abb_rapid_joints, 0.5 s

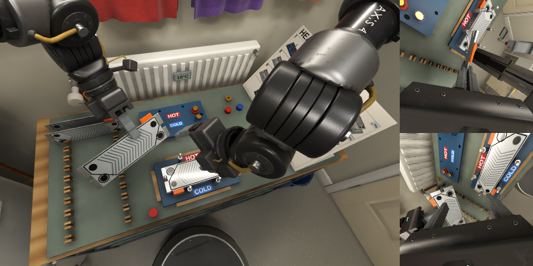R joints 101 7 -108 134 -69 -35 -85, 422 -13 233, 42 32 -85, -75 -41 -52, 88. L joints 97 12 -116 70 -71 49 83, 512 109 218, -49 -27 -83, -76 -33 56, 3. Torso joints 818. Base. Camera 267 73 638, 42 -25 -87, -32 -94 12
T_ROB_R: MoveAbsJ [100.8,6.5,-107.6,134.1,-69.4,-35.4,-85.1], vmax, fine, tool0;
T_ROB_R: g_MoveTo 88.2;
T_ROB_L: MoveAbsJ [97.2,12.2,-115.8,70.4,-71.0,49.0,82.8], vmax, fine, tool0;
T_ROB_L: g_MoveTo 3.2;
Set_torso [818.2];
Set_base [0.0,0.0,0.0];

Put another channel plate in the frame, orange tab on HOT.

T_ROB_R: MoveAbsJ [94.5,12.1,-103.3,135.5,-65.0,-48.8,-108.3], vmax, fine, tool0;
T_ROB_L: MoveAbsJ [89.4,12.7,-98.2,70.3,-70.0,45.6,107.0], vmax, fine, tool0;
T_ROB_L: g_MoveTo 0.2;
Set_base [0.1,0.0,0.0];
